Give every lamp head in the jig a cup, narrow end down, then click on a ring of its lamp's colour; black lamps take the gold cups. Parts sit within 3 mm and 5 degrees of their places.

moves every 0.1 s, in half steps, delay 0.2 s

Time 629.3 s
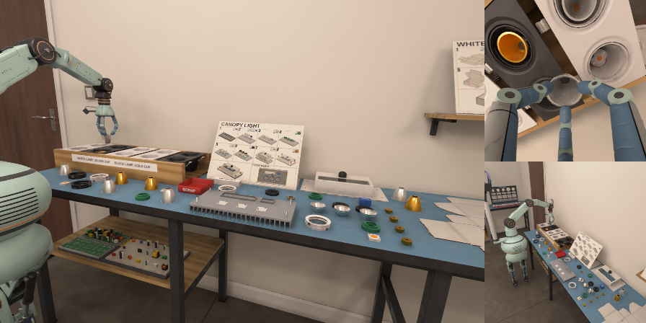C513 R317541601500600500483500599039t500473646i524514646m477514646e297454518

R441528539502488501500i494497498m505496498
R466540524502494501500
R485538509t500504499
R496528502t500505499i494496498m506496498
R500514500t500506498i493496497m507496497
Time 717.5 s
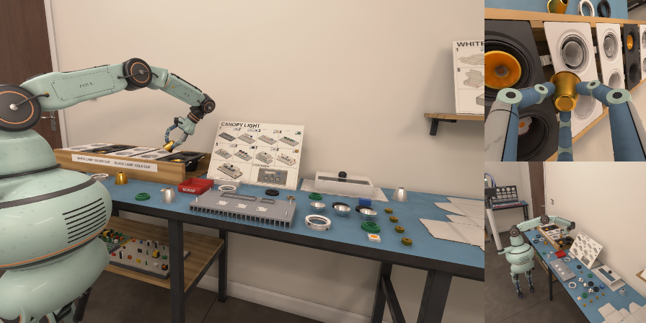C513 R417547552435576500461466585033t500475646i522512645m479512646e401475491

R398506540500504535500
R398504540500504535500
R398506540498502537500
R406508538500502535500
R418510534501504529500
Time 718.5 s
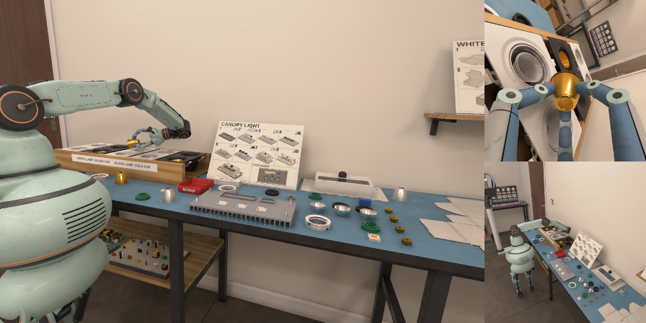C513 R370550570405530503487452587033t500475646i522512645m479512646e388491503

hold
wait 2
Rt500502499i495498498m505499498
Rt500501500i498499500m502500500
Rt500499500i501500500m499501500
Rt500497500i503502500m497502500
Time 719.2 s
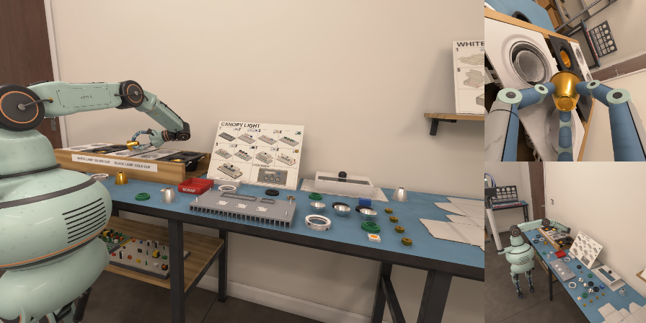C513 R369552571405530503488452587033t500475646i522512646m479512646e388492504

Rt500495500i504503500m496502500
Rt500492500i507504500m492504500
Rt500493501
hold
Rt500494501i505503501m494504501
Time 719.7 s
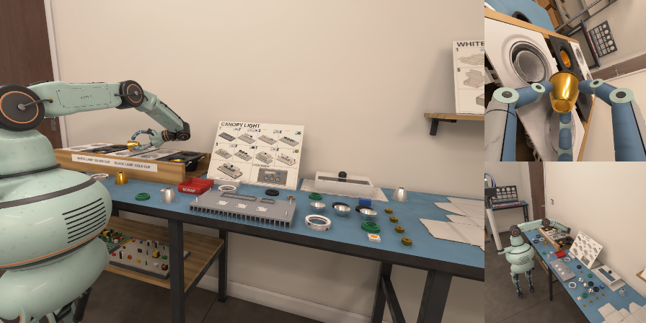C513 R369552571405530503488452587045t500470646i527515646m474515646e388492504

R507494500t500490500i508505501m492505501
R512488500501498498500
R513486501502496489500
R512484500503494483500m498501500
R503488499504490474500
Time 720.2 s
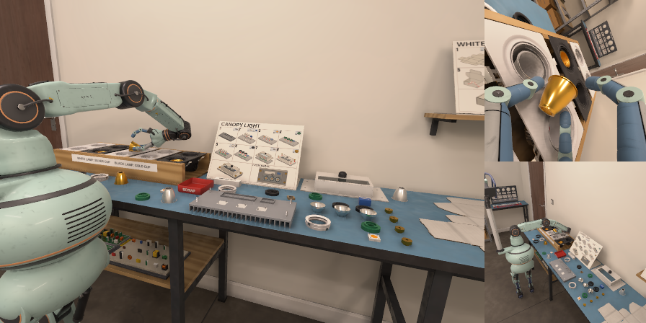C513 R371550571405530502487452587068t500457647i536521647m464521647e389492503

R493494500505486465500
R489496503506486464500
R490496501506486464500
R488496500506486464500
R488496500506486464500
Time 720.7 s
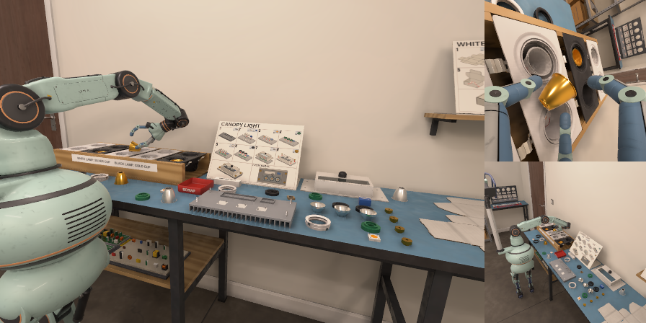C513 R371548571415553495467454583071t500456647i538522647m463522647e384482503

R488498500504486463500
R488498500504486463500
R487496502506486464500
R488498500506486464500
R488498500506486464500
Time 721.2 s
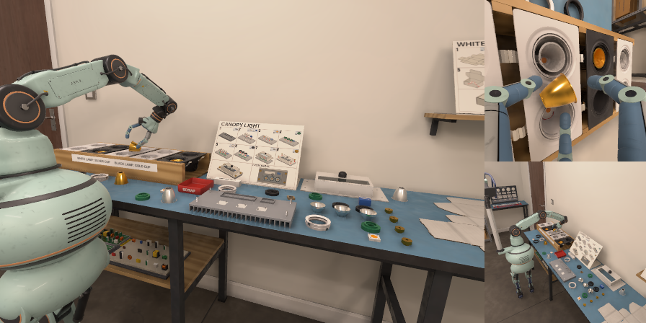C513 R369548571439579489442466574071t500456647i538522647m462522647e373468503

R488498500506486464500
R488498500506486464500
R487498499504486463500
R487500499504486463500
R487500499506486464500
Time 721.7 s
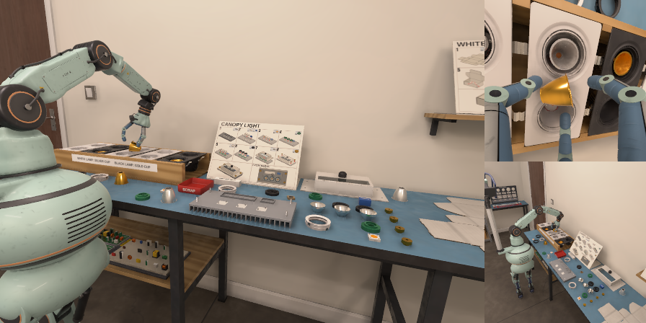C513 R367548571470595488425484564071t500456647i538522647m462522647e361458500

R488500500505486465500
R488500500502486463500
R487500502497486463500
R486500500493484465500
R487500502493484465500
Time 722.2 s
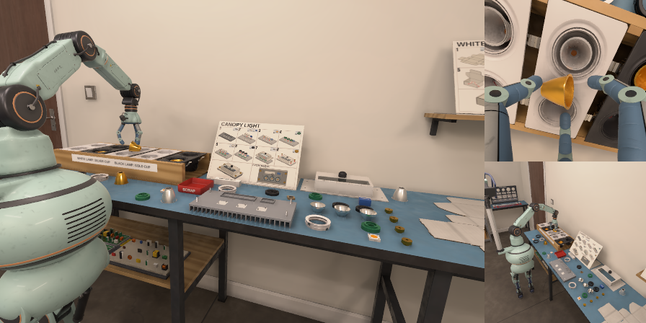C513 R365548571506599491416510553071t500456647i538522647m462522647e348451497

R488500500492484464500
R487502499491484466500
R486502500491486466500
R487502502492484464500
R488502500492484464500
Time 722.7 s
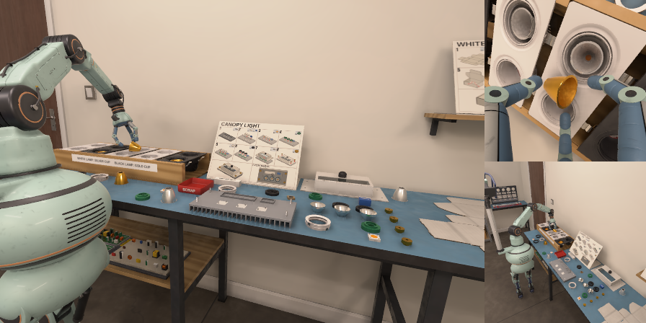C513 R362548571538591487417540538071t500456647i538522647m462522647e336455499

R488502500489484465500
R488502500491486466500
R488504500491486466500
R487502499491484466500
R488502500492484464500
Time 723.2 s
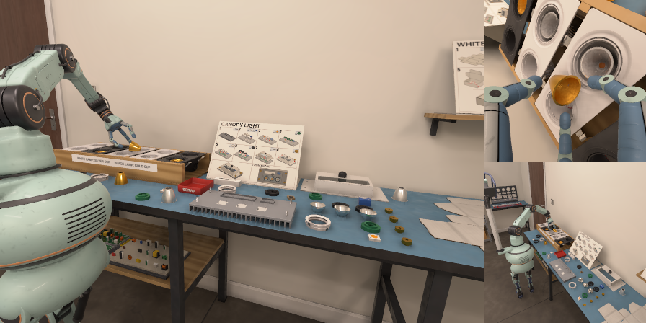C513 R359548571568573487430568522071t500456647i538522647m462522647e326462501

R488504500492484464500
R488504500491484466500
R491502499490486470500
R494502499493490477500
R496502500498494485500
